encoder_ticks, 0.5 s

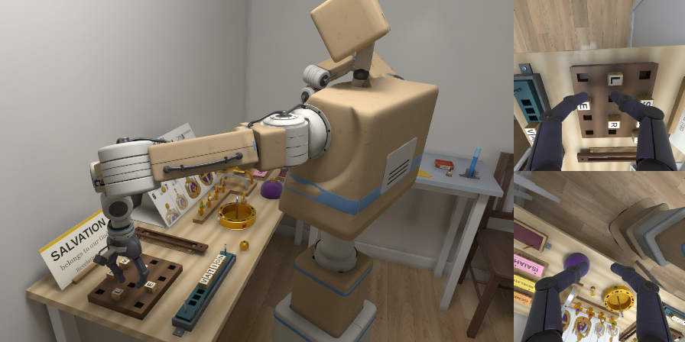R joints 118 41 -122 125 -68 10 30, 323 -279 219, 0 0 -100, -77 63 0, 34, tips 0 -26 146, 0 25 147. L joints 85 69 -110 91 -65 -2 -46, 326 493 80, -1 -1 -100, 93 37 -1, 34, tips 0 25 146, 0 -25 147. Torso joints 622. Base. Camera -356 808 725, 59 -69 -42, -75 -66 4
3393,2512,665,3474,1273,2159,2389,34,0,-26,146,0,25,147,3010,2830,797,3081,1312,2029,1524,34,0,25,146,0,-25,147,622,0,0,2048

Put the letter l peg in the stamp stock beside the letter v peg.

3392,2512,665,3475,1274,2156,2390,34,0,-26,146,0,25,147,3009,2794,771,2961,1339,2073,1453,34,0,25,146,0,-25,146,623,0,0,2048
